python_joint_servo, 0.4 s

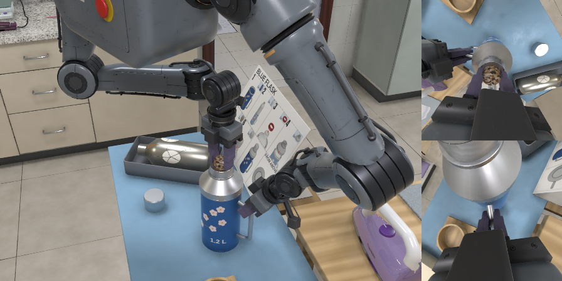R joints 12 44 -71 92 -36 -11 3, 205 -108 163, -11 57 -82, 98 18 -1, 13. L joints -12 6 -46 108 -42 -97 -86, 191 -26 285, 0 0 -100, -11 99 0, 37. Torso joints 780. Base. Camera -444 -719 1030, 53 61 -59, 75 -66 -1
right.servo_j([0.212, 0.763, -1.238, 1.599, -0.625, -0.191, 0.054])
right.gripper.move(0.013)
left.servo_j([-0.213, 0.101, -0.801, 1.889, -0.730, -1.695, -1.505])
left.gripper.move(0.037)
torso.move(0.780)
base.move(0.000, 0.000, 0.000)

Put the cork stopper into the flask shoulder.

right.servo_j([0.212, 0.764, -1.239, 1.601, -0.625, -0.191, 0.051])
right.gripper.move(0.000)
left.servo_j([-0.207, 0.106, -0.811, 1.884, -0.728, -1.697, -1.495])
left.gripper.move(0.054)
